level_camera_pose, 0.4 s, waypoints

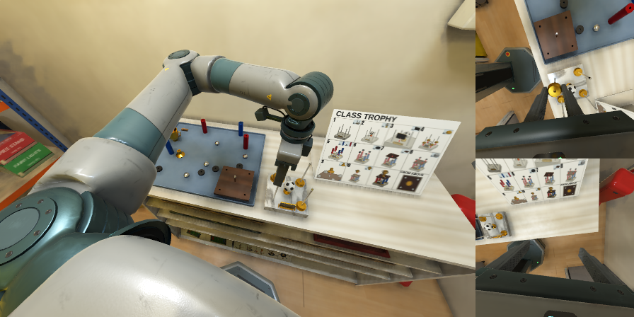R 548 246 166, 0 100 0, 88 0 -47, 128. L 128 405 280, 0 100 0, 36 0 93, 36. Head 28 49. Camera 601, 0 75 66, 100 0 0
R637561292500600500588500453128 L532601320500600500536500593036 E500500

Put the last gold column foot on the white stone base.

L534623319500600500536500593026
